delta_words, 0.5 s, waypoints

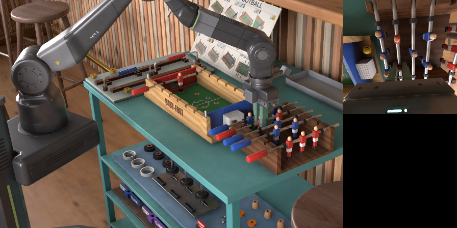R 210 818 1492, 0 100 0, 51 0 -86, 12. Base. Camera 897, -3 46 89, 100 7 0

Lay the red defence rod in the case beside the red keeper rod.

R up 30 tipaway 0 close 5 B500500500
